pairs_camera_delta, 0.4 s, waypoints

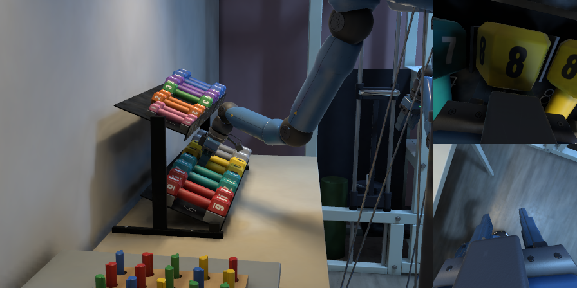R 704 -69 2146, -17 77 61, 92 -9 37, 49. L -58 85 2007, -45 86 26, 15 -21 97, 37. Base. Camera 587, 0 -98 -21

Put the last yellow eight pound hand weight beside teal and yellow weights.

R: position x=+1 y=+0 z=+0 | L: position x=+0 y=+4 z=+0 rotation rx=+0.4 ry=-0.5 rz=+2.2 grip=+13 | base forward=+0 left=+0 turn_left=+0.0
